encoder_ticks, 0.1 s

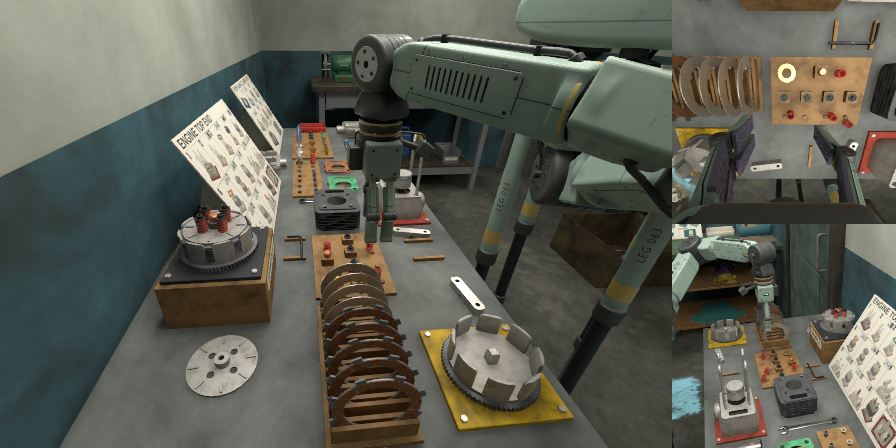R joints -34 111 70 122 -119 -95 -57, 531 -199 152, -1 0 -100, -59 -81 0, 75. Torso joints 595. Base. Camera 903 116 431, -58 -64 -51, -75 67 1
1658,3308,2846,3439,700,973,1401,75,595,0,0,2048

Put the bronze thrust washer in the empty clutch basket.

1717,3261,2910,3406,783,986,1399,50,596,0,0,2048
